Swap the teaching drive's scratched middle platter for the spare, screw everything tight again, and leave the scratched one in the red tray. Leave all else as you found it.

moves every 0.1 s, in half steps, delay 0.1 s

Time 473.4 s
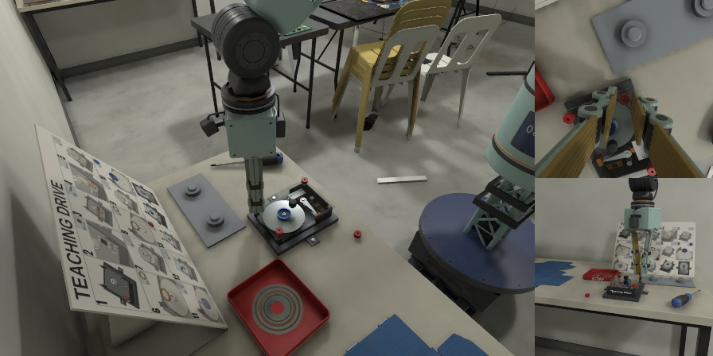C543 R492625372500600500486500599016e581470403

hold
hold
hold
R500500500500512500500
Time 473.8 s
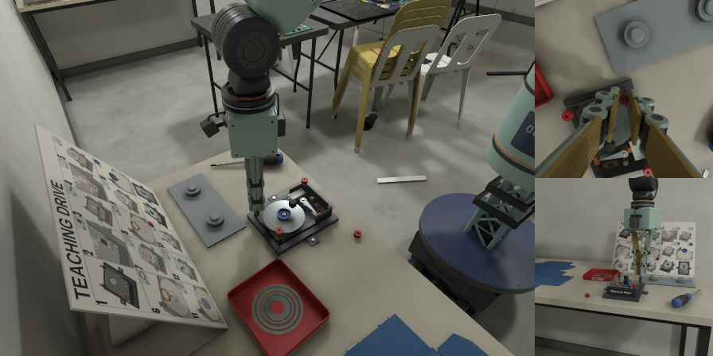C543 R492625372500600500486500599015e581470403

R500500500500544500500
R500500500500572500500
R500500500500582500500
R500500500500584500500
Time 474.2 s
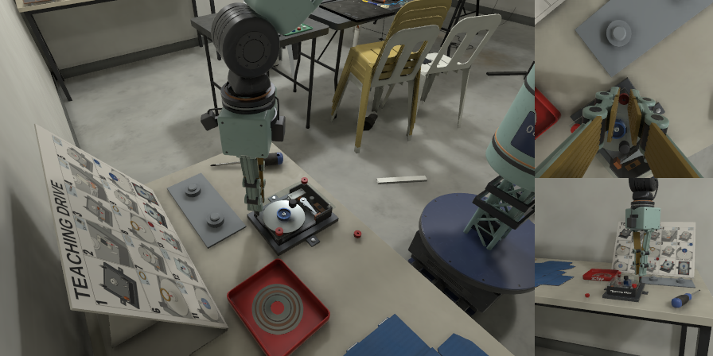C543 R492625372500600500530500595015e581470403

R500500500500584500500
R500500500500584500500
R500500500500582500500
R500500500500582500500
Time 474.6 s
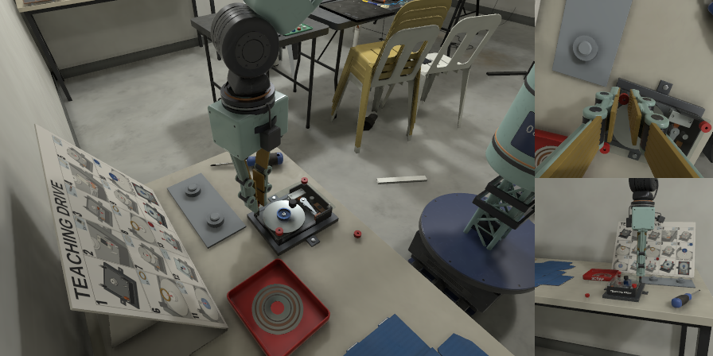C543 R492625372500600500585500553015e581470403

R500500500500584500500
R500500500500584500500
R500500502500582500500
R500500502500582500500
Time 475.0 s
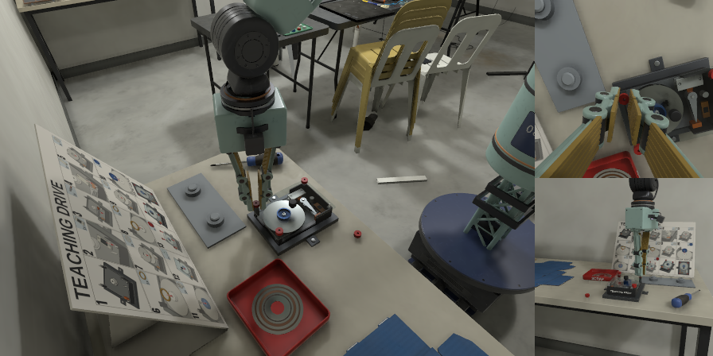C543 R492625372500600500600500502015e581470403

R500500500500584500500
R502500500500584500500
R502500500500584500500
R502500500500582500500
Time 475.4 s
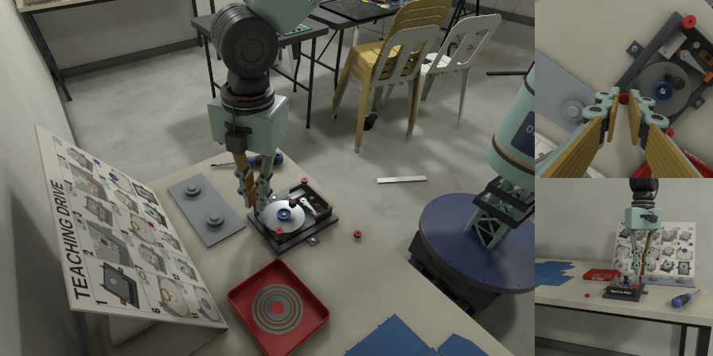C543 R492625372500600500582500443015e581470403

R502500502500582500500
R502500502500584500500
R502500500500584500500
R502500500500584500500
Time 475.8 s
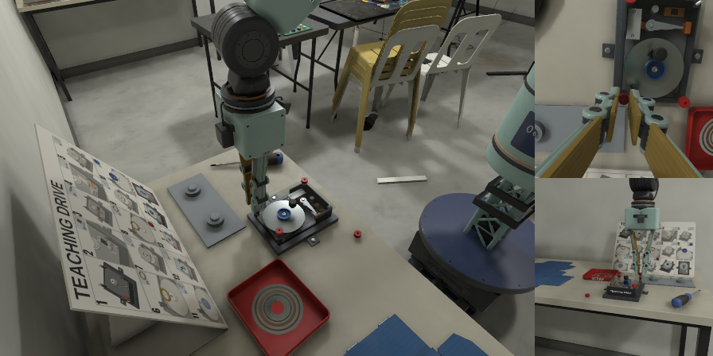C543 R492625372500600500534500406015e581470404

R502500500500582500500
R502500500500582500500
R502500500500582500500
R502500500500584500500
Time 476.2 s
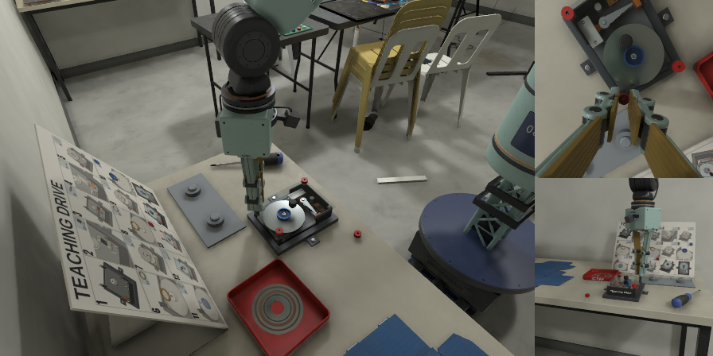C543 R492625372500600500474500404015e581469403

R502500500500584498500
R502500500500584498500
R502500500500582500500
R502500500500582500500
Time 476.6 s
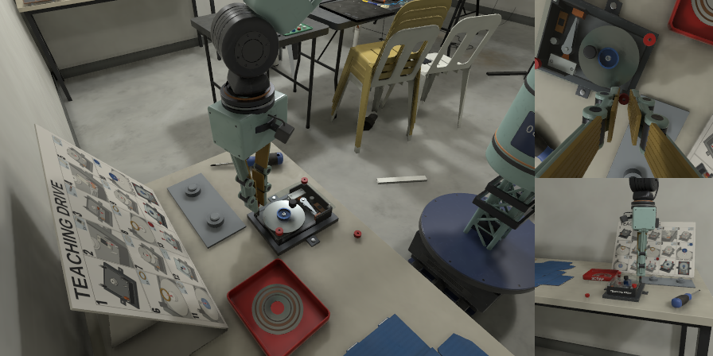C543 R492625372500600500422500437015e581470403

R500500500500584500500
R500500500500584500500
R500500500500584500500
R500500500500582500500
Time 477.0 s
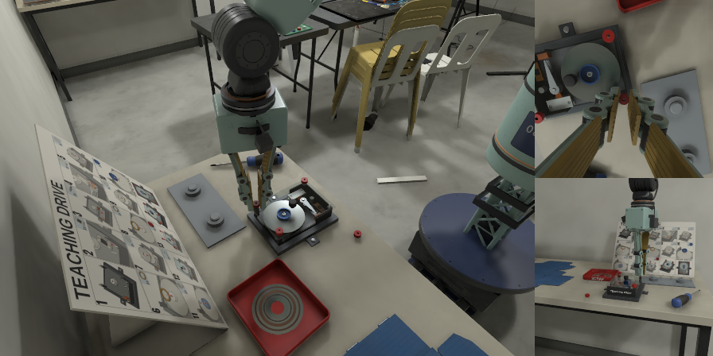C543 R492625372500600500400500502015e581470403

R500500500500582500500
R500500500500584500500
R500500500500584500500
R500500500500582500500
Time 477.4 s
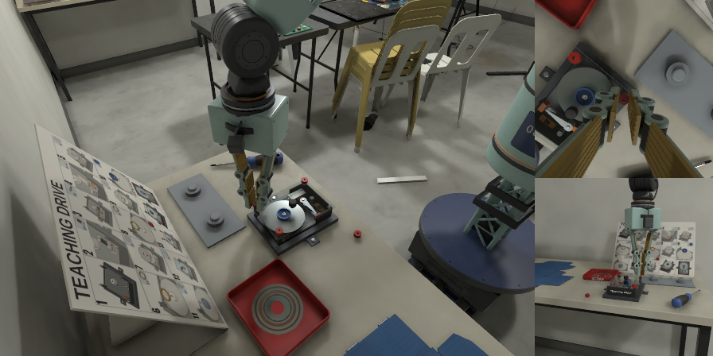C543 R492625372500600500415500553015e581470403

R500500500500582500500
R500500500500566500500
R500500500500532500500
hold
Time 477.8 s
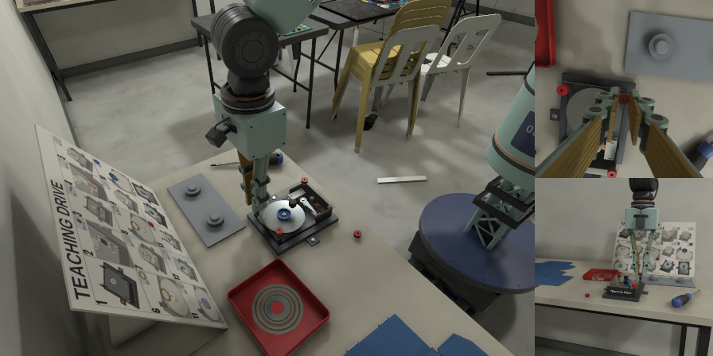C543 R492625372500600500447500585015e581470403

hold
R500500500500500500510
R500500500500500500508
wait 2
R500500500500494500500
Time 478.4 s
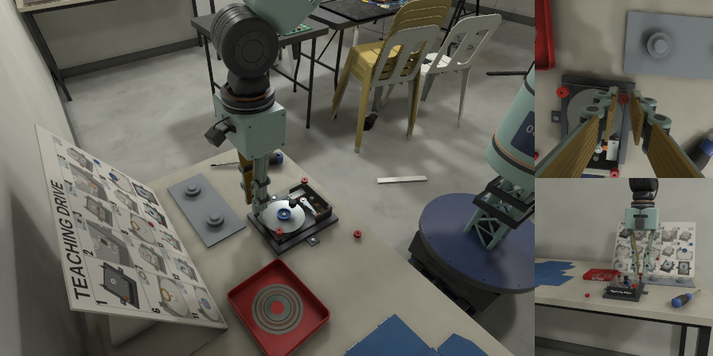C543 R492625372500600500447500585023e581470403

R500500500500466500500
R500500500500434500500
R500500500500418500500
R500500500500416500500
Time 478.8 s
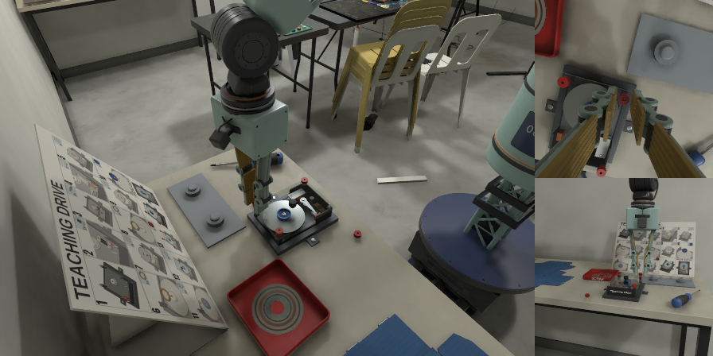C543 R492625372500600500423500563023e581470403

R500500500500418500500
R500500500500418500500
R500500500500416500500
R500500500500416500500
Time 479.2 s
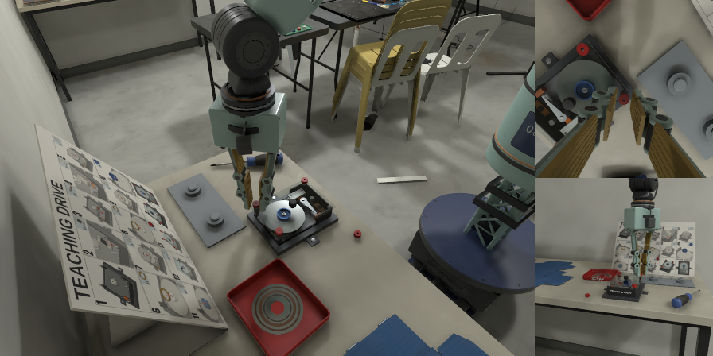C543 R492625372500600500400500507023e581470403

R500500500500418500500
R500500500500418500500
R500500500500416500500
R500500500500416500500
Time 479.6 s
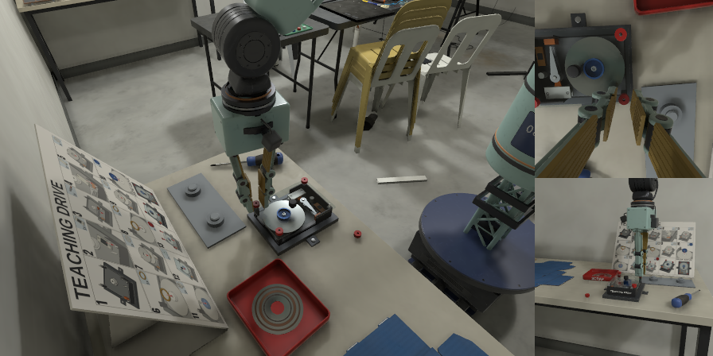C543 R492625372500600500415500448023e581469403

R500500500500418498500
R500500500500418498500
R500500500500416500500
R500500500500416500500
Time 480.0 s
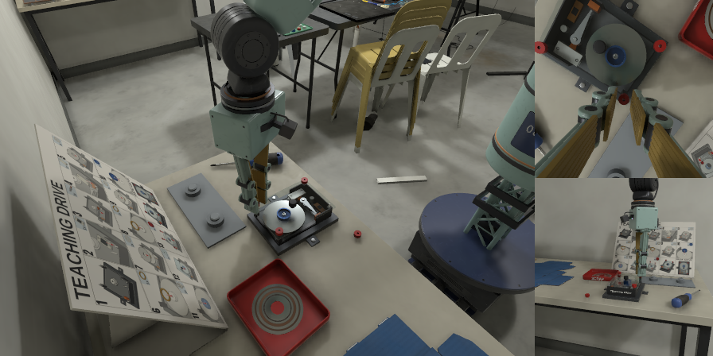C543 R492625372500600500469500405023e581470403

R500500500500416500500
R500502500500418500500
R500500500500418500500
R500498500500416500500
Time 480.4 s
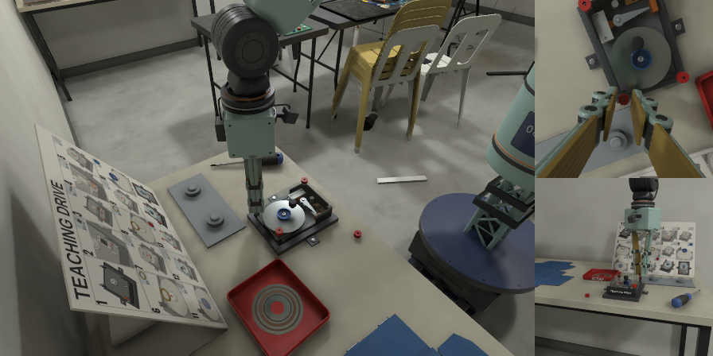C543 R492625372500600500522500402023e581470403

R500500500500416500500
R500500500500418500500
R500500500500418500500
R500500500500416500500
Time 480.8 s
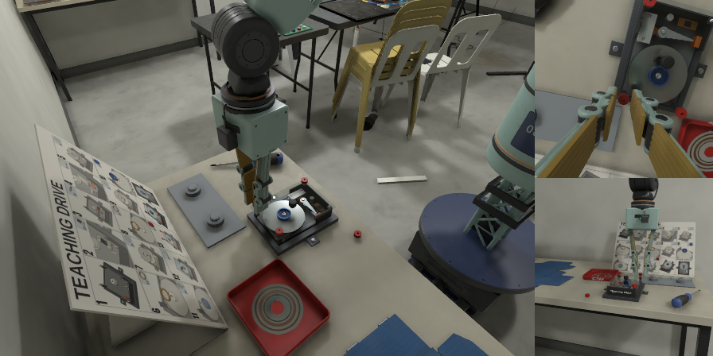C543 R492625372500600500575500433023e581470403

R500500500500416500500
R500500500500418500500
R500500500500418500500
R500500500500416500500
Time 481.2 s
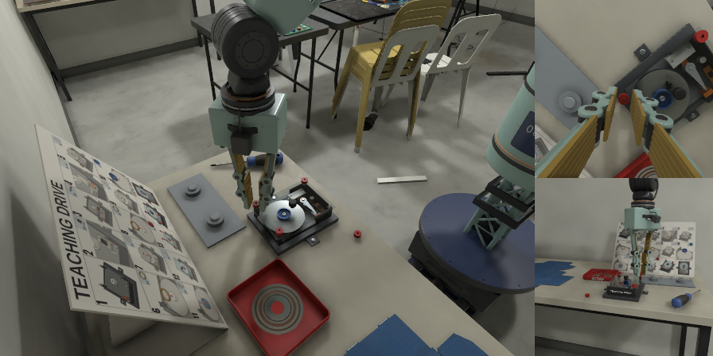C543 R492625372500600500600500497023e581470403

R500502500500416500500
R500500500500416500500
R500500500500418500500
R500500500500418500500
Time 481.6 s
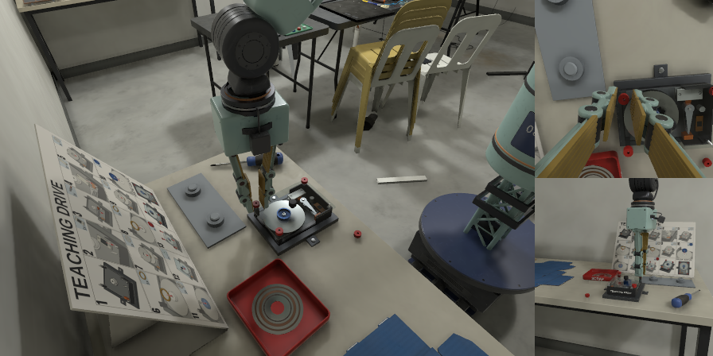C543 R492625372500600500587500549023e581470403

R500500500500416500500
R500500500500416500500
R500500500500418500500
R500500500500418500500
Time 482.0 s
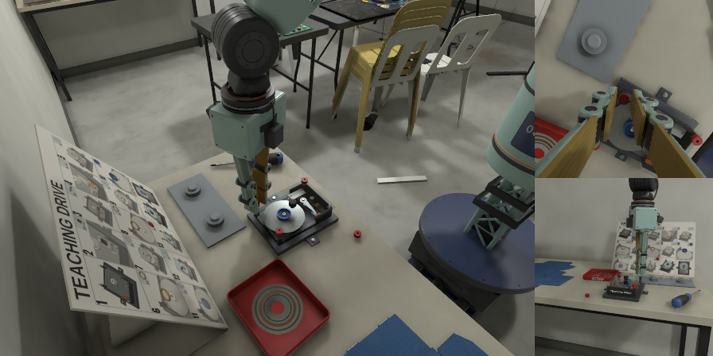C543 R492625372500600500535500594023e581470403

R500500500500416500500
R500500500500426500485
R500500500500458500500
hold
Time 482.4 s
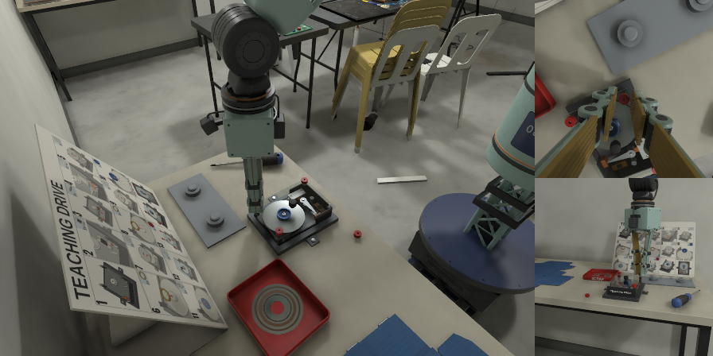C543 R492625372500600500488500599020e581470403

hold
hold
hold
R500500500500510500500
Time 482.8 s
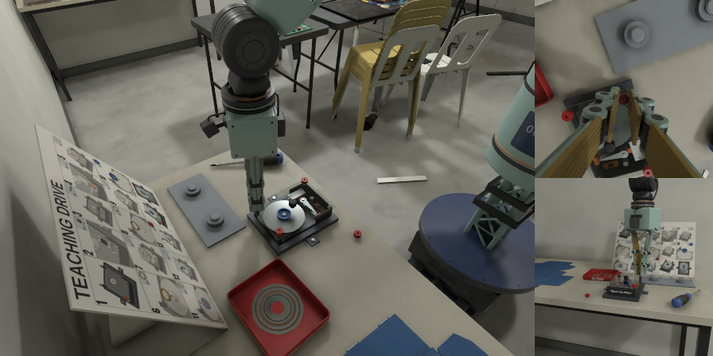C543 R492625372500600500486500599015e581470403

R500500500500542500500
R500500500500570500500
R500500500500582500500
R500500500500582500500
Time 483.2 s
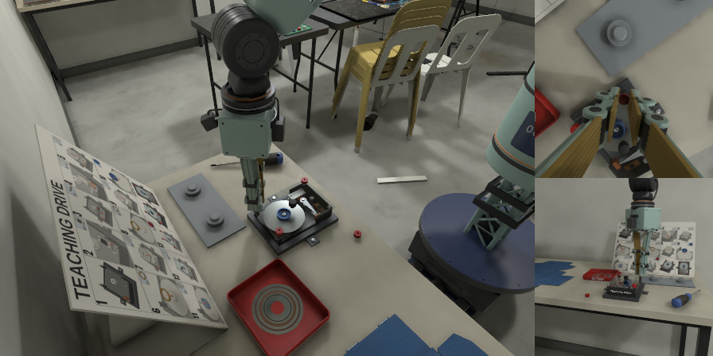C543 R492625372500600500529500596015e581470403

R500500500500582500500
R500500500500584500500
R500500500500584500500
R500500500500582500500
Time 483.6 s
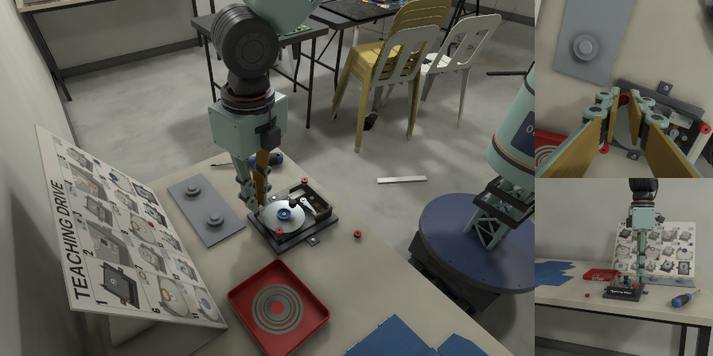C543 R492625372500600500579500561015e581470403

R500500500500584500500
R500500500500584500500
R500498500500584500500
R500498500500582500500
